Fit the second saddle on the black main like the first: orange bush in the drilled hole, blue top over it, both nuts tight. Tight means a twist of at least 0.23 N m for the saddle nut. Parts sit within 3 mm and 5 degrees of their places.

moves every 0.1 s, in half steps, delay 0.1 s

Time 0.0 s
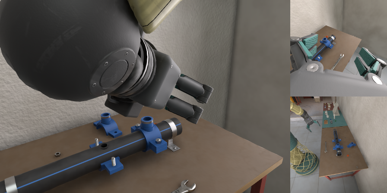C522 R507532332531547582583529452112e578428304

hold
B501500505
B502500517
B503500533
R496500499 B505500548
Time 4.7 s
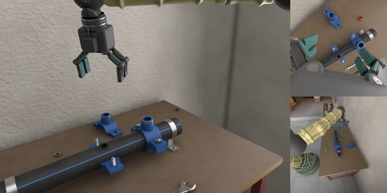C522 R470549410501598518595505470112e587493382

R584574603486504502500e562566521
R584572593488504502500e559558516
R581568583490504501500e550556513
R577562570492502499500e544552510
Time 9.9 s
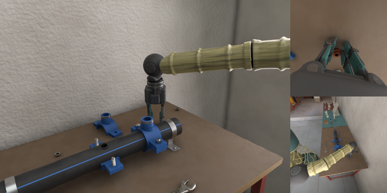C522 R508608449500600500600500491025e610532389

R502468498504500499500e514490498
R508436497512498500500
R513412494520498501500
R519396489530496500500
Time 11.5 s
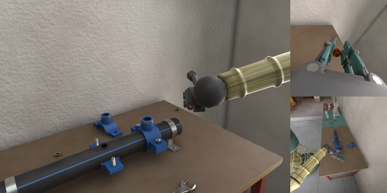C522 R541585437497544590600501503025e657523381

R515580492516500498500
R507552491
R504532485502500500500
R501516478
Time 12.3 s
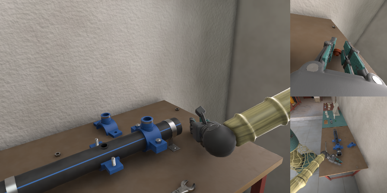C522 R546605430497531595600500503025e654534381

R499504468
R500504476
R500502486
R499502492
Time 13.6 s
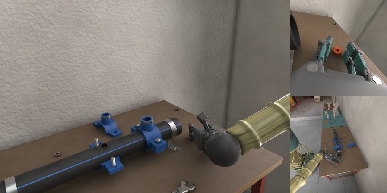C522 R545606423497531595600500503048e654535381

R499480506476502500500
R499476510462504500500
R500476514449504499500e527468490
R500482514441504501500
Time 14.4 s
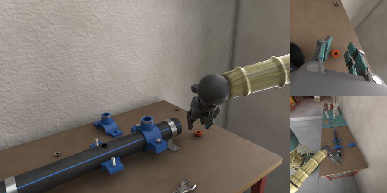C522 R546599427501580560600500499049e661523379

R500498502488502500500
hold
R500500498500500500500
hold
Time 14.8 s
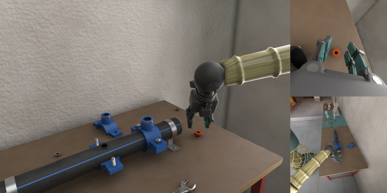C522 R545598428501587550600500497049e660522379

R500502498500500500497
R500508498
R500514498
R500522498
R500526498
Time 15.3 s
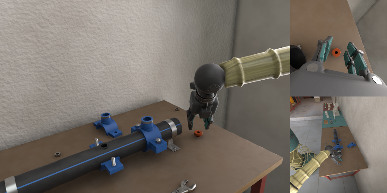C522 R546600428501587550600500497046e660522379

R500520498
R500510500
hold
hold
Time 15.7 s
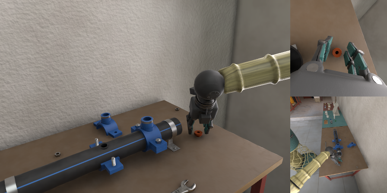C522 R546605428501587550600500497046e659524380

R500498498500500500479
hold
hold
hold
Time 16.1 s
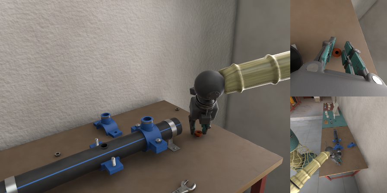C522 R546605428501587550600500497028e659524380

R500500500
hold
hold
R498488498
R493474497
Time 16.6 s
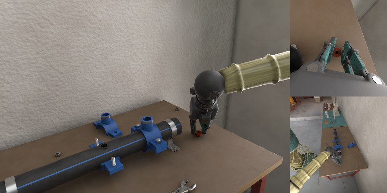C522 R546604428501587550600500497026e659524379

R486450490500496498500
R477430481500492498500e496478501
R463416469498490500500e494472501
R452414461498486500500e482468505
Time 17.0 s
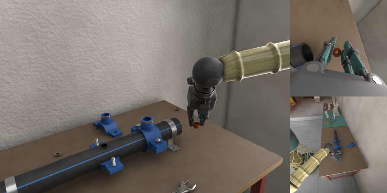C522 R542592425500587550600500501026e659520379

R440418452498484498500e471464508
R433430445498482498500e459466512
R429444442500482500500e453472513
R424452438500482500500e445472514
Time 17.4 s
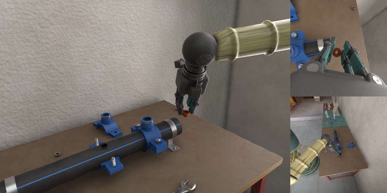C522 R529576414494588548599500514026e653513381

R422462435500482500500e440478515
R417470433498480500500e438484515
R417480431498480500500
R417488429500482500500
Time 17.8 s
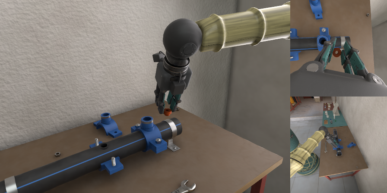C522 R511568399487588546596500528026e640508384

R415494428502482502500
R413500428500480502500e419496510
R417510429500480502500e418504508
R419518431502482502500e416506506
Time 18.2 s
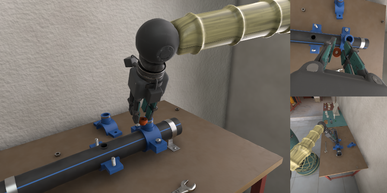C522 R493567384480587545591500541026e622505387

R426526436502486502500
R435530445500488500500
R456524462500492500500
R474518477500496502500
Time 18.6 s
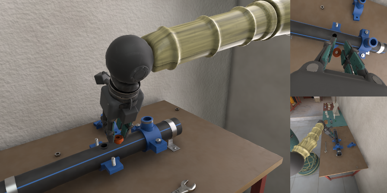C522 R478573370476587543586499550026e605506387

hold
R497502496
hold
hold
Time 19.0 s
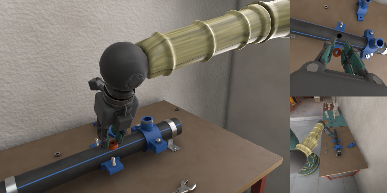C522 R475575369475586543586500551026e601507387

R494502511
R487506522
R477508536
R470510547e486512500
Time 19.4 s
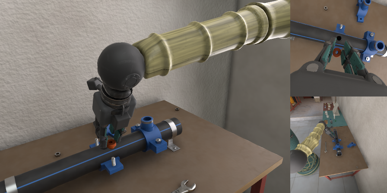C522 R473575372474587543586500551026e600508387

R469512549e488518502
R472512545
R482514529
R490516512
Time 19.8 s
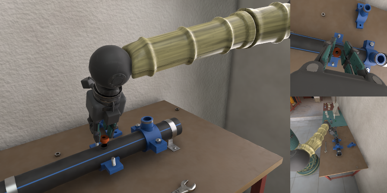C522 R467578382475587543586500551026e597510387

R496516503
R500514500
R500512498
R500510498
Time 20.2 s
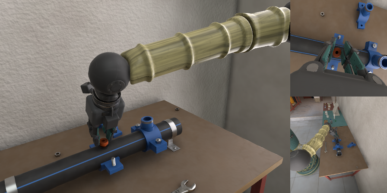C522 R466582383475587543586500551026e596512388

R500508500
R500504500
R500502500
hold
hold
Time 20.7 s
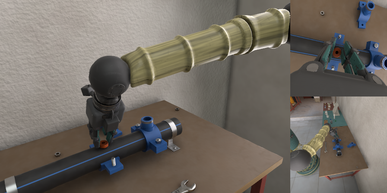C522 R466583383474586543586500551026e596513388

R500502500500500500511
hold
hold
hold
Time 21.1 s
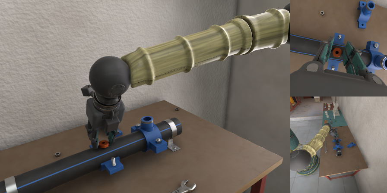C522 R466583383474587543586500551037e596513388

R500492500
R500480500
R498478500
R496484503
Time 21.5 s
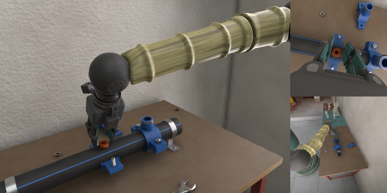C522 R466581383474586543586500551037e596512388

R497492505
R498498502
hold
R500500498500500500479
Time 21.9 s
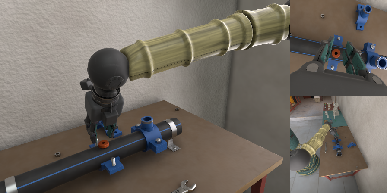C522 R466579383474587543586500551037e596511387

hold
hold
hold
hold
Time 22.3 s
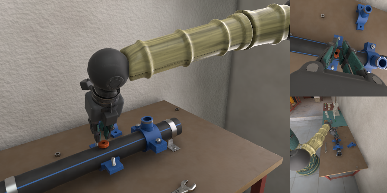C522 R466579383474587543586500551016e596511387

R500504500
R500510500
R500512500
R500512500
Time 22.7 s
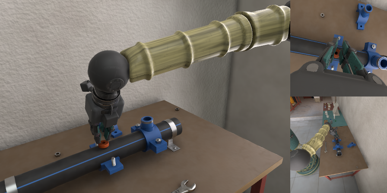C522 R466581383474587543586500551016e596512388

R500510500
R500510498
R498510500
hold
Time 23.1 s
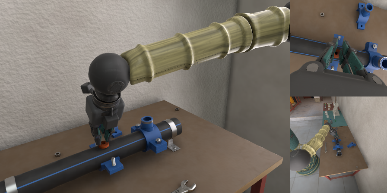C522 R466582383474586543586500551016e596512388

hold
R498502502
R497494508
R494486527
R493482548500500500540e508498501
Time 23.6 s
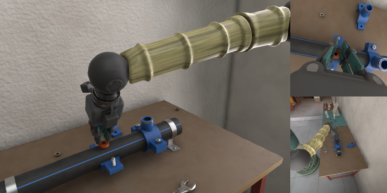C522 R466581385475587543586500551016e596512388

R492486570500498500540e506504501
R488494587502498502540e504508501
R486502595502498502522e502512502
R486506599e494512501
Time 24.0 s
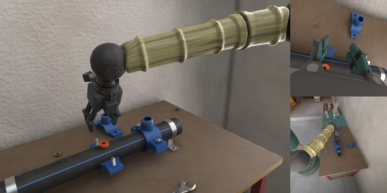C522 R463579401474586543585500552064e597512388

R487510601e492518501
R484514599502498502500
R484518599
R487518601
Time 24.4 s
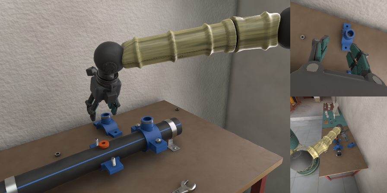C522 R460581424473586543585500553064e595516388

R489520591502498502500
R489522574
R493518552
R496512531
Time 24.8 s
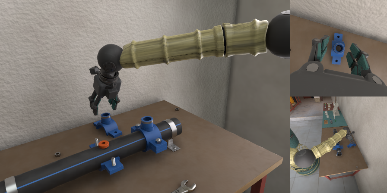C522 R458586442472586543584500554064e589520387

R498506512
R498502502502500500500
hold
hold
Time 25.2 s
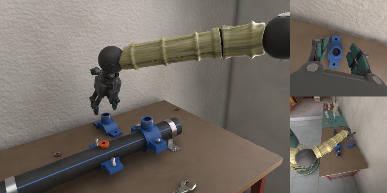C522 R457587445472586543584500554064e588522387

R498508500500500500496
R498518500
R498528500
R500532500
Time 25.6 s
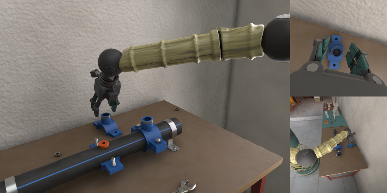C522 R457590445473586543584500554060e587522387

R500528500
R500518500
hold
hold
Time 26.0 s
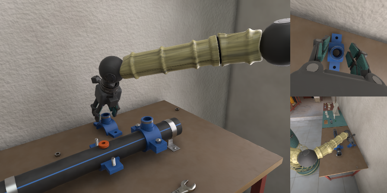C522 R457595445473586543584500554060e586525387

R500498498500500500470
hold
hold
hold
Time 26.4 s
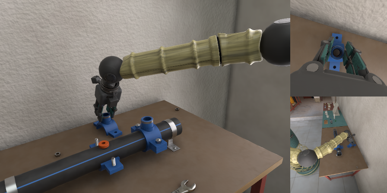C522 R457595445472586543584500554036e586525387

R500500500
R500500500500500500492
hold
hold
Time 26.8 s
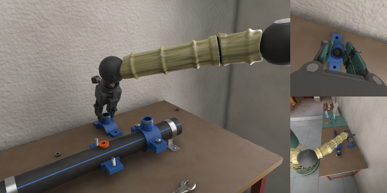C522 R457595445472586543584500554036e586525387

R500490498
R501478496e506496501
R502454488
R502434475500502500500
R504420459500504500500
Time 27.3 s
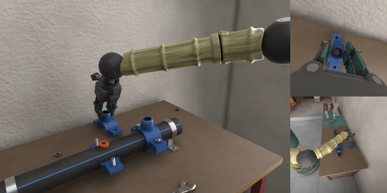C522 R457590444472586543584500554036e588523387

R506420445500506500500
R508428432500506500500
R511440422500506498500
R511454411498508498500e516470498
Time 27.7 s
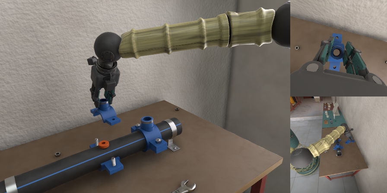C522 R459574433473585545586500550036e592513387

R512464405498508498500e512478498
R514476401500508498500
R513484399500508500500
R513498397498506500500
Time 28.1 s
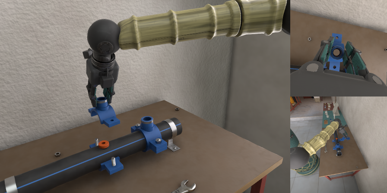C522 R462566413477585546589500545036e595507387

R513510399498506498500
R511520409500506498500
R510526420500506500500e488508500
R508524442
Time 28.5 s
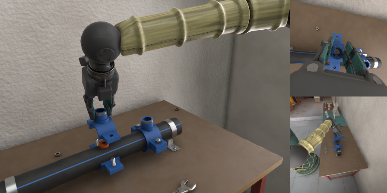C522 R465567391479585548591500541036e594504386

R503518467
R500508486
R499504494
hold
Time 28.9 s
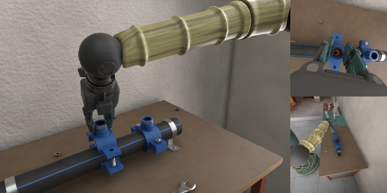C522 R466571383479585548592500540036e593506386

hold
R502500500
R504504499
R504508499
R504510499
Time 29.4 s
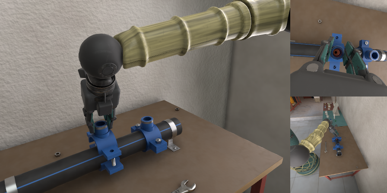C522 R466571383479585548592500540036e593506386

R502510500
R500510500
R498510498
R500512498
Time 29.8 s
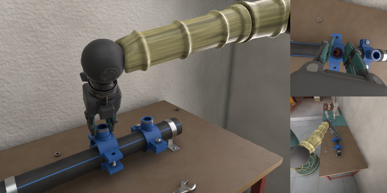C522 R467574383479585548592500540036e594507387

R500508500
R500504500
hold
hold
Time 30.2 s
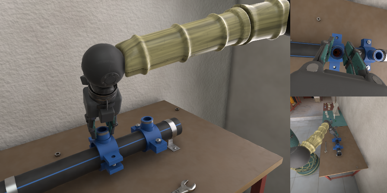C522 R467576383479585548592500540036e593508387

hold
R500506498
R500512498
R500516500
R500516500
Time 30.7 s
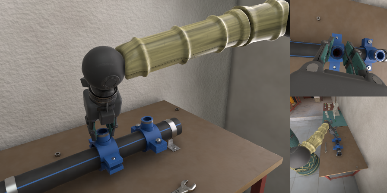C522 R467578383479585548592500540036e593509387

R500514500
R500510500
hold
hold
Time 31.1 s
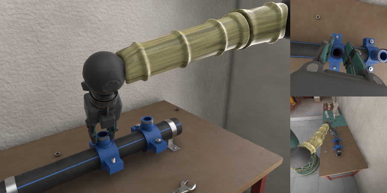C522 R467580383479585548592500540036e593510387

R500508500500500500522
hold
hold
hold
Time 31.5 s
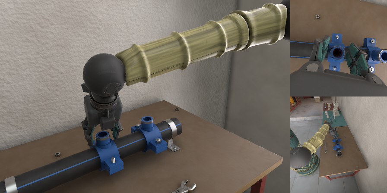C522 R467581383479585548592500540058e593510387

R500494498
R500486498
R496476503500498498500
R487464506497492496500
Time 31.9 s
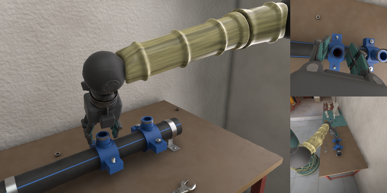C522 R467579383479585548592500540058e593510387

R471468512495478493500
R453482521492464489500e484502498
R438506531494452485478
R429530537495442482500
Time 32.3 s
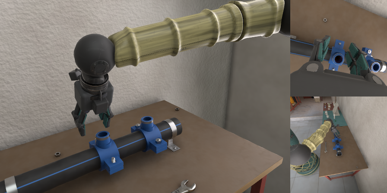C522 R459574387476589539581496558058e591507386

R425546537497438480500
R427554539497438476500
R429562539492438471500e408546481
R431566536485440468500e397558473
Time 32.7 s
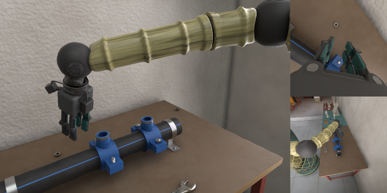C522 R443584395478594524545487588036e577512384

R438568531481446468500
R446568528480456471500
R458560520483468478500
R475542512490480487500
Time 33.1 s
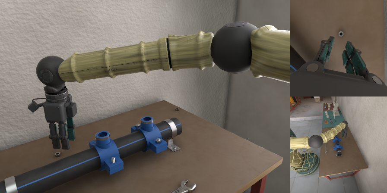C522 R430599402495600504507497600036e552525376

R489524506497492494500
R496510501500498498500
hold
hold
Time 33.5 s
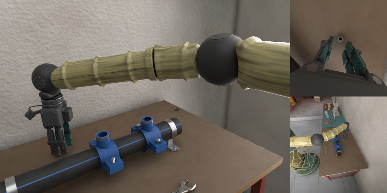C522 R428603403500600500500500600036e542530370

hold
R500500502500488500497
R499502504500474500500
R497506505500462500500
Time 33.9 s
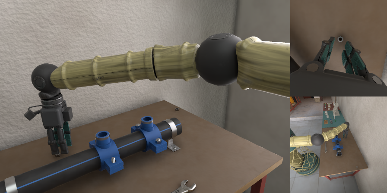C522 R427603403500600500494500600033e542530370

R497510507500454500500
R499516504500462500500
R498520502500478500500
R500518502
